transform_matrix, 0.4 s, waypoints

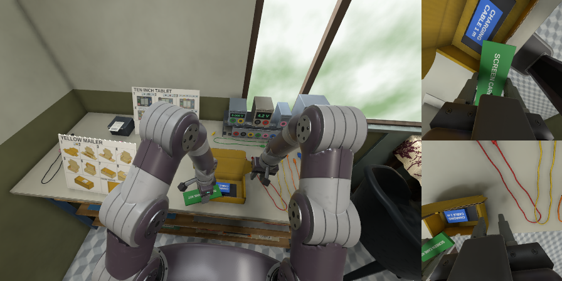R 452 -157 130, 10 11 -99, 1 -99 -11, 30. L 361 75 104, 1 8 -100, -92 -39 -4, 57. Base. Camera 23 7 790, 69 7 -72, 10 -100 0
right matrix: 0.995 0.009 0.102 0.452 -0.003 -0.994 0.112 -0.157 0.102 -0.112 -0.988 0.130; gripper: 0.030
left matrix: 0.395 -0.918 0.006 0.361 -0.916 -0.394 0.077 0.075 -0.069 -0.036 -0.997 0.104; gripper: 0.057
base: 0.000 0.000 0.000

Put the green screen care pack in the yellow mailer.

right matrix: 0.995 0.008 0.103 0.453 -0.002 -0.995 0.105 -0.156 0.104 -0.104 -0.989 0.130
left matrix: 0.037 -0.999 0.007 0.418 -0.999 -0.037 0.004 0.002 -0.004 -0.007 -1.000 0.092; gripper: 0.055
